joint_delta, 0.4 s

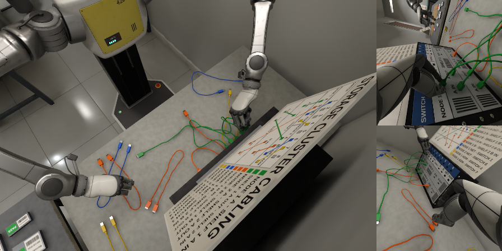R joints 89 87 -123 103 10 20 76, 620 -351 193, 13 22 -97, 66 71 25, 14, tips 15 29 134, 17 72 136, 7 47 80, -11 44 71. L joints 88 61 -108 93 -5 8 48, 748 135 222, 65 -8 -75, 4 100 -8, 5, tips 16 -35 135, 17 -66 136, 7 -47 80, -11 -43 71. Torso joints 696. Base. Camera 830 -220 941, -29 24 -93, 65 76 -1

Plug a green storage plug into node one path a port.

Rt500500500i500500500m500499499r500500500 L500500500500500500500495t504465484i507534482m500500495r500500495 B500500500
